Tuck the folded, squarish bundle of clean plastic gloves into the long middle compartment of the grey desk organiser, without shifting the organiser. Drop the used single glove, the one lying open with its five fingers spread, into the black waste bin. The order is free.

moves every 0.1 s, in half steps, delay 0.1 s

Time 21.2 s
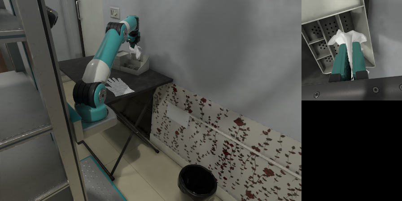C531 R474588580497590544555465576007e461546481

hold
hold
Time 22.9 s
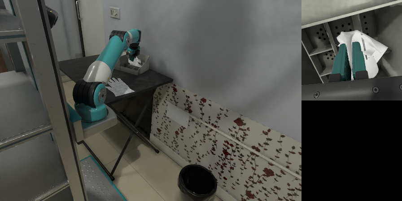C531 R472613578488594532554479581007e464557487

R501540503
R503530504
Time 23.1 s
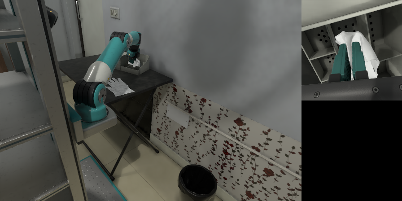C531 R472618578488594531554480582007e464559488

R501516503
hold
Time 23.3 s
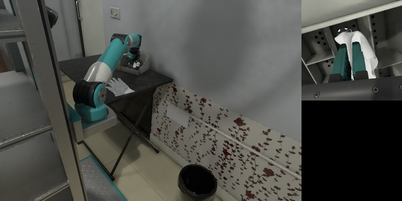C531 R472621579487594530555481582007e465561489

R500502500
hold
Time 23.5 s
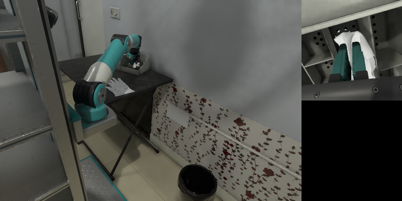C531 R472622579487594531555481582007e465562489

hold
hold
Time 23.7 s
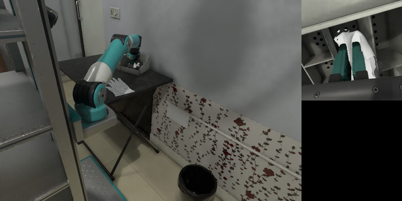C531 R472622579487594531555481582007e465562489

hold
hold
